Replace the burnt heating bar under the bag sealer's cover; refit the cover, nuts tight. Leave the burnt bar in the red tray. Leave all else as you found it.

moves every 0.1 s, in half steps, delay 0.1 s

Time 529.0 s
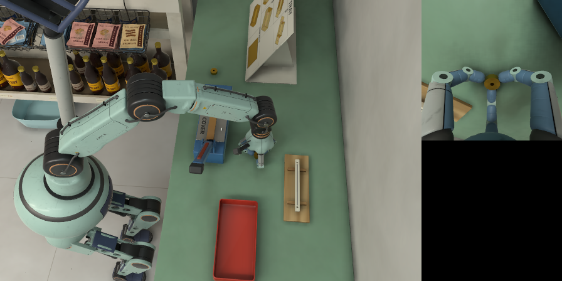C557 R528831446500600500494500600030t500476632i520511632m481511632e449736435

R495462505500506500500i504503501m495503501
R491448509500516500500
R477438521500544498500
R461436535500574498500
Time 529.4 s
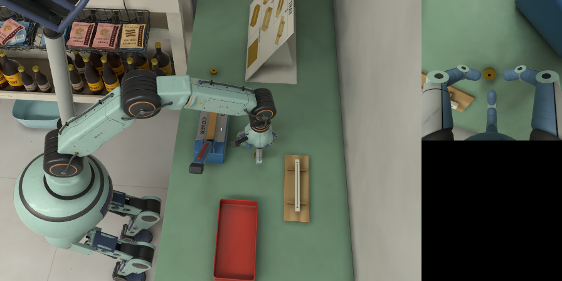C557 R527822447500600500504500600043t500471633i525515633m475515633e447733435

R449442545500590500500
R445450551500596500500
R440460554500600500500
R436470556500600500500
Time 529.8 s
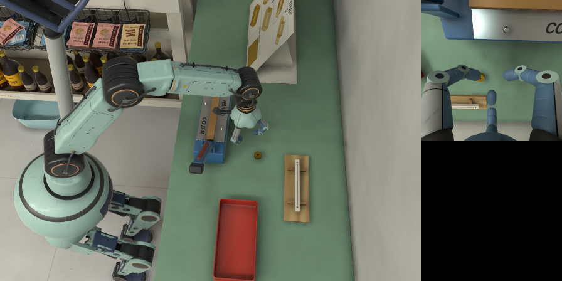C557 R515810457501600500565500576043t500471633i525515633m475515633e436723437

R433482557500600500500
R433490559502598500500
R438498556502584500500
R445502551502566500500
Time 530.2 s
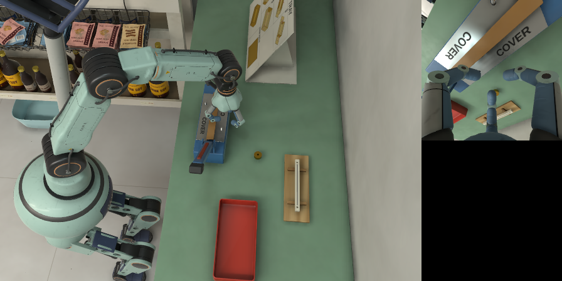C557 R501807470501600500599499513043t500471633i525515633m475515633e426716439

R459504537500538500500
R475502523500516502500
R488502511
R497500504502500500500
